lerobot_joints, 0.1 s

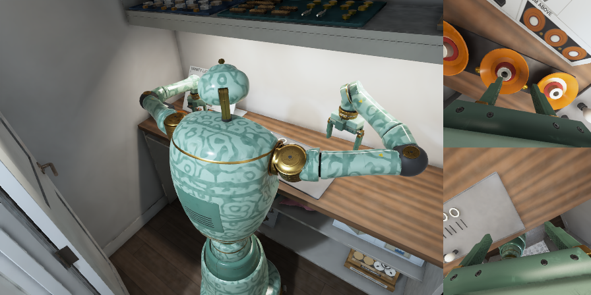R joints 127 74 -97 124 -118 129 -152, 370 -335 1087, -2 0 -100, -39 -92 1, 110. L joints 99 73 -94 91 123 -103 65, 477 471 945, 0 -1 -100, 26 -97 1, 59. Torso joints 298. Base. Camera -541 -443 1772, 62 48 -63, 54 -83 -10
{"right_j1.pos": 126.9, "right_j2.pos": 74.4, "right_j3.pos": -97.2, "right_j4.pos": 123.9, "right_j5.pos": -118.2, "right_j6.pos": 129.2, "right_j7.pos": -152.4, "right_grip.pos": 100, "left_j1.pos": 98.8, "left_j2.pos": 73.0, "left_j3.pos": -94.2, "left_j4.pos": 90.7, "left_j5.pos": 122.6, "left_j6.pos": -103.4, "left_j7.pos": 65.1, "left_grip.pos": 53, "t1.pos": 298.1, "forward.pos": 0.0, "left.pos": 0.0, "turn_left.pos": 0.0}

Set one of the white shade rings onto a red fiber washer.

{"right_j1.pos": 126.7, "right_j2.pos": 74.4, "right_j3.pos": -97.2, "right_j4.pos": 123.8, "right_j5.pos": -118.2, "right_j6.pos": 129.0, "right_j7.pos": -152.3, "right_grip.pos": 100, "left_j1.pos": 101.7, "left_j2.pos": 69.3, "left_j3.pos": -97.3, "left_j4.pos": 95.6, "left_j5.pos": 123.5, "left_j6.pos": -103.1, "left_j7.pos": 75.2, "left_grip.pos": 53, "t1.pos": 298.8, "forward.pos": 0.0, "left.pos": 0.2, "turn_left.pos": 0.0}
